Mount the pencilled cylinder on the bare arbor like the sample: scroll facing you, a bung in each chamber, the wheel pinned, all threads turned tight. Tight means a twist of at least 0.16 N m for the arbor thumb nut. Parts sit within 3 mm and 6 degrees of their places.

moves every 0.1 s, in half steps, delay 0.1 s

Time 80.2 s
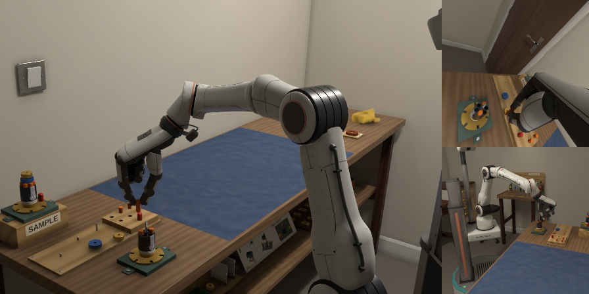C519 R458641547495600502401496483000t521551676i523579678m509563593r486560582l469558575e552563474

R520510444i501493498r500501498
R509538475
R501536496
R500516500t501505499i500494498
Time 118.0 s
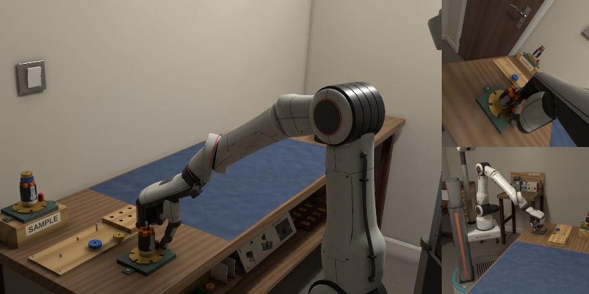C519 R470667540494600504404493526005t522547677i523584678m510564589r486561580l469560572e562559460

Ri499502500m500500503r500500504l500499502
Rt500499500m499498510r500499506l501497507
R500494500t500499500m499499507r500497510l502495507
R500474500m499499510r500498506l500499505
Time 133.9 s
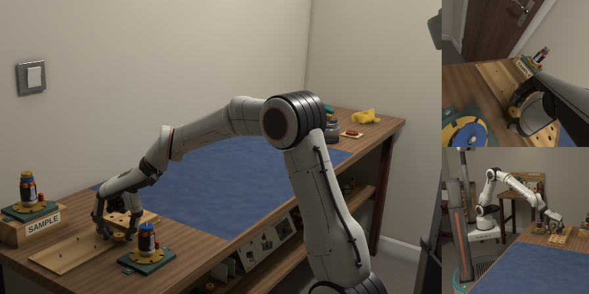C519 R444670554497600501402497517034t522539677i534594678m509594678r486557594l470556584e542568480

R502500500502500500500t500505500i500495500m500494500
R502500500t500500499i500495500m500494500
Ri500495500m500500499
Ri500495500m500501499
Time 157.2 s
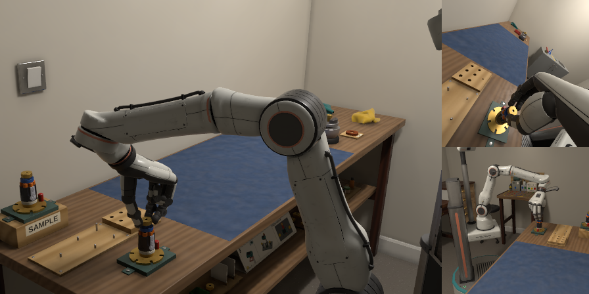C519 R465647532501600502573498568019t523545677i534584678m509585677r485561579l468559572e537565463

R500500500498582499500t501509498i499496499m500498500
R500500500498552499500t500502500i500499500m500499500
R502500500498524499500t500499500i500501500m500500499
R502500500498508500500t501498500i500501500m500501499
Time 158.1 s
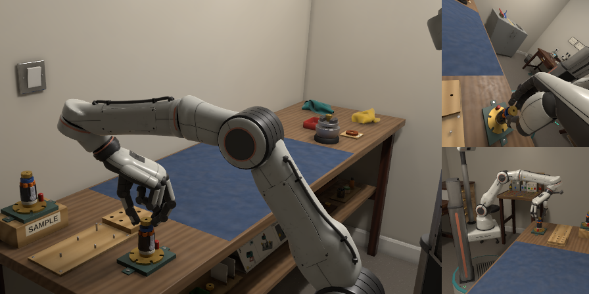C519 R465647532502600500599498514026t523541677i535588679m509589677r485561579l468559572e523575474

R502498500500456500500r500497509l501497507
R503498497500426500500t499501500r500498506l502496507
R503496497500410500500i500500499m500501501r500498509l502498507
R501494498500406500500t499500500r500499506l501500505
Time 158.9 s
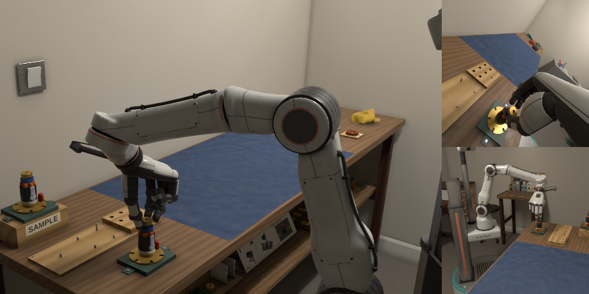C519 R465647532502600501539498592029t522541677i534591678m509591678r486557592l470555583e548561459

R501496498500408502500
R503496497501412504500l501500500
R504496499501424504500
R502496500501438504500
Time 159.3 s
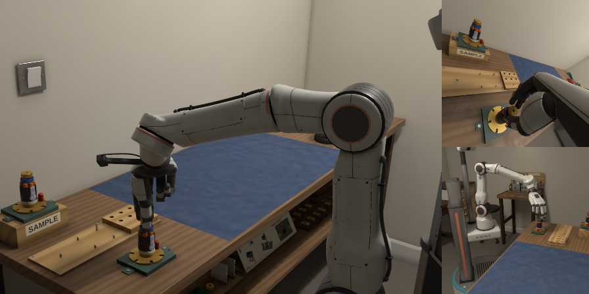C519 R465647532501600502471498596029t521541677i534591678m509591678r486557593l469555584e566558451

R502498500501450504500r500500501l500500501
R502498501501456504500
R502498501499460502500
R502498501499462502500
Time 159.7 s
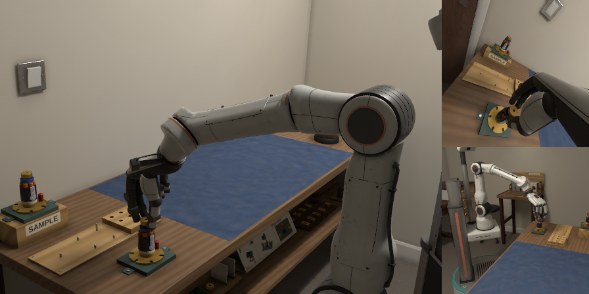C519 R465647532499600503436497576029t521541677i534591678m509591678r486557594l469555585e571558448

R502498501499464502500
R502498500500464502500
R500498500500464502500
R500498500498462500500
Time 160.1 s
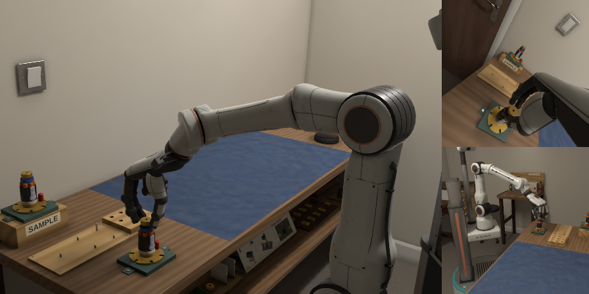C519 R465647532498600503417497556029t521541677i534591678m509591678r486557594l469555585e570558448

R500500502498460500500
R500500500498456500500
R502498500498450500500
R502498500498444500500
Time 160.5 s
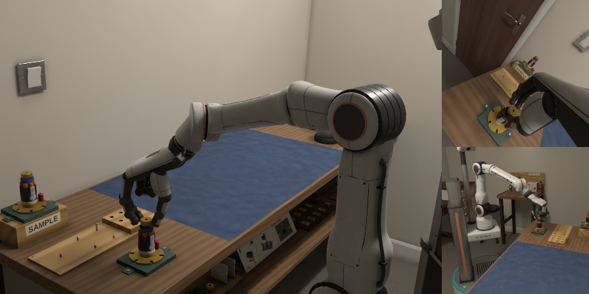C519 R465647532498600503404497528029t521541677i534591678m509591678r486557594l469555585e567558452

R500500500498438500500
R500500500498432500500
R500500502496426501500
R500500502496422499500
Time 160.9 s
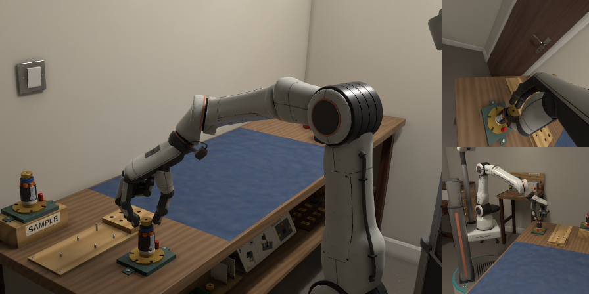C519 R465647532497600502402498481029t521541677i534591678m509591678r486557594l469555585e560559462

R502500500498418499500
R502500500498416499500t500504500i500498501m500496500
R500500500497418497500t500506500i500496501m500494500
R500502500497428495500i500495500m500494500
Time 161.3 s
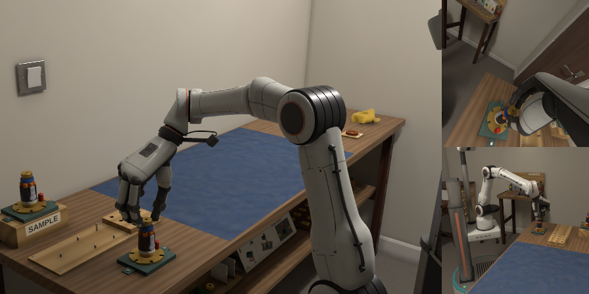C519 R465647532496600501431498428027t521542677i534591678m509590678r486557594l469555585e548565478

R500502498497458497500t500500499i500493499m500494499
R500500498497484497500i500493499m500499499
Rt500507498i499498499m500498499r500500499l501500499
Rt500513498i499497499m500497499r500500496l501501497
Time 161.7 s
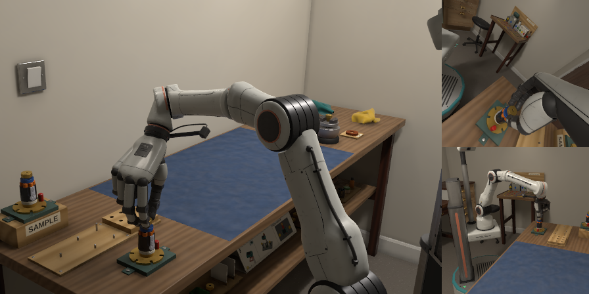C519 R465647532497600499460498408021t522543677i534585678m509585678r486557594l469555585e540571486

R504500499500502498500l501501496
R501500498500504500500m499496498r500500496l501501496
R501500498500512500500t501511497i499495498m499495498r500500496l501501496
R501500498500538500500t501512497i499494498m500494498r500501496
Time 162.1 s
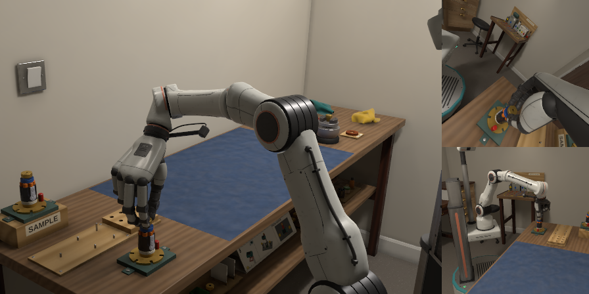C519 R465647532498600499459498409019t521545677i534586679m509585678r486558590l470556581e540571486

R501498498500562500500t502514496m500494498r500501496l500501497
R503498495500576502500i499494498r500501496l500501497
R503498495502584501500r500501496l500501497
R501498496502584501500r500501496l500501497
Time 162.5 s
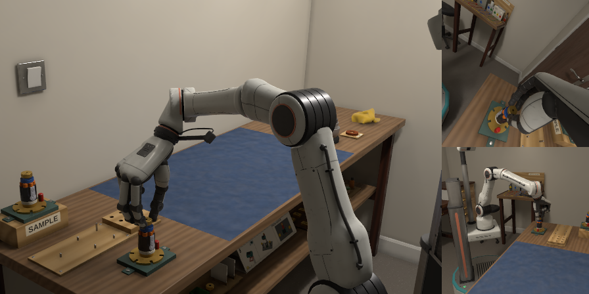C519 R465647532498600499426498433019t521546677i534586678m509585678r486558584l470558576e548565478

R501498496502582501500
R501498496503576503500r499502498l500501498
R501498496503570503500
R499498496502564501500
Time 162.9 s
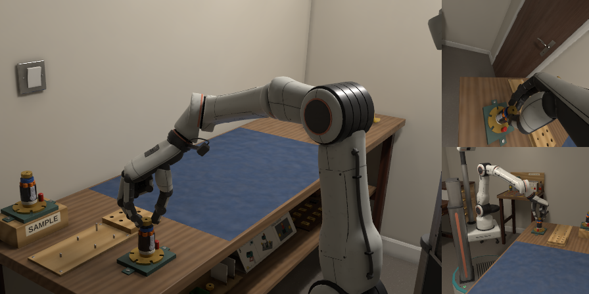C519 R465647532498600500401498487019t521546677i534585678m509585678r486560581l469559573e560559462

R499500496502558501500
R499500496504552501500
R500498498504546501500
R498498499502542501500
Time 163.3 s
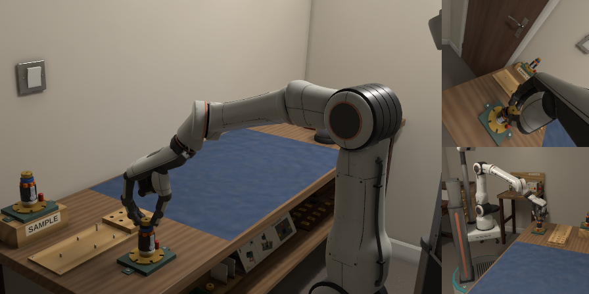C519 R465647532498600501405497531018t521546677i534585678m509585678r485561580l469560573e567558452

R498500499502540500500
R500500498502536500500
R498500499502534500500t504514496r500501499
R498500499502536500500
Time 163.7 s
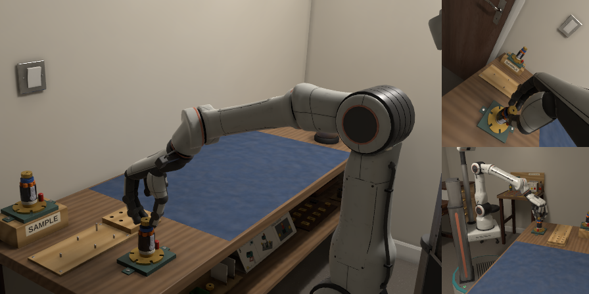C519 R465647532498600502419497558018t521546677i534585678m509585678r485561580l469560573e571558448

R498498499502538500500
R498498499502538500500
R498500499501540498500
R498500499501548498500
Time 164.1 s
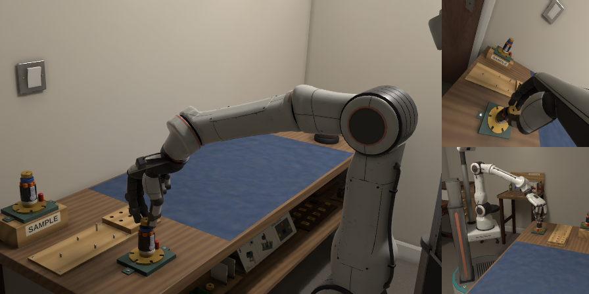C519 R465647532498600502438497578018t521546677i534585678m509585678r486561580l469560572e571558448

R498498500502556500500
R498498500502570500500
R496498501501582498500
R496498501501590498500
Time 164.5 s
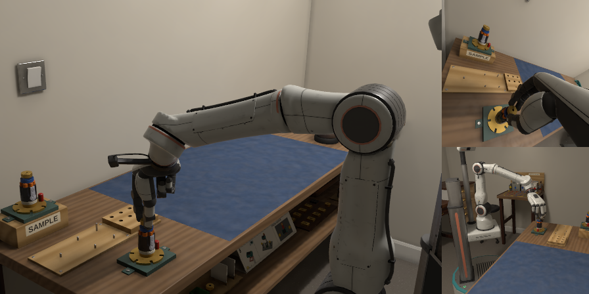C519 R465647532499600502475497597018t522546677i534586678m509585678r486561580l469560572e567558451

R499498502501592498500
R499498502500594498500
R499498502500594498500
R499500502500596498500
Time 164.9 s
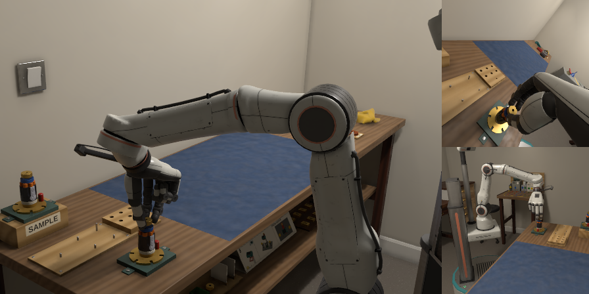C519 R465647531500600502543498590019t522545677i534586678m509584678r486561580l469560572e549561458

R499500504500596498500
R499498504500594498500
R501500504498586499500t502510498i499496499m500496499
R501500504498556499500t501503500i500499500m500499500
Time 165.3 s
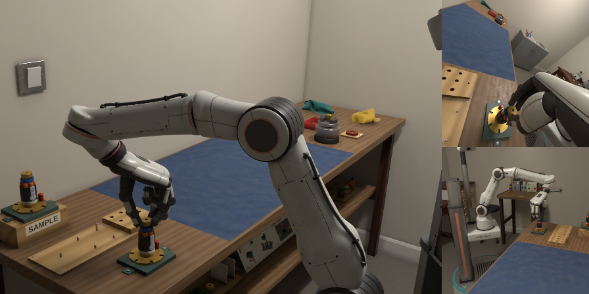C519 R465647532501600502591498540019t522546677i534586678m509585678r486561580l469560572e529570468

R500500502498528499500t500499500i500501500m500501500
Rt501499500i500502500
R502500501500502500500t501498499m500501499
Rt501498500i500503500m500502500
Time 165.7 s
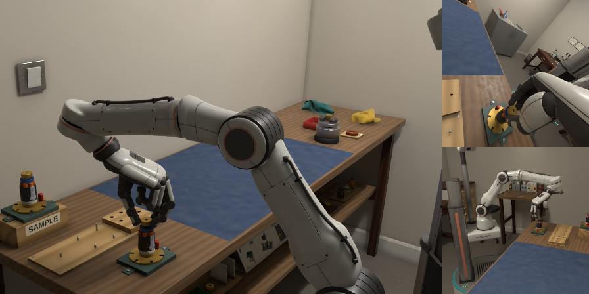C519 R465647532502600500599498514022t521544677i534587678m509586679r486561580l469560572e523575474

Rt501497500i500503500m500503500
R502498500500492500500m500503500
R502498500500460500500t500499500m500503500r500497504l501497503
R501496498500428500500t499501500i500501500r500496505l500498504
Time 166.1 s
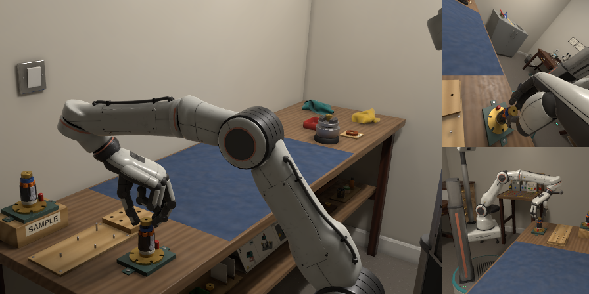C519 R465647532502600500599498517028t522541677i534590678m509590678r486561580l469560572e523575473

R503494495500410500500r500498509l501497508
R503496497500404502500r500499507l501500505
R501496498500404502500r500500506l501500503
R501496498502404501500l500500502
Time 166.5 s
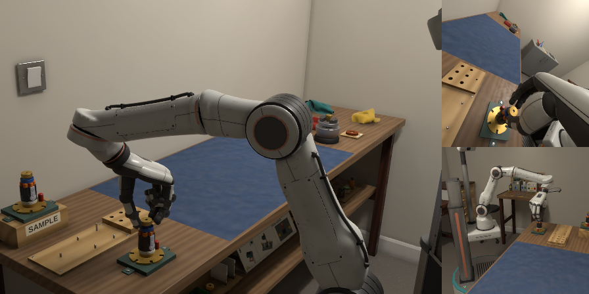C519 R465647532502600501571498571029t521541677i534591678m509591678r486558589l469556580e537565464

R501496498502404501500r500500503l501499504
R503496497501404504500l500500502
R503496497501408504500l501500502
R503498497501412504500
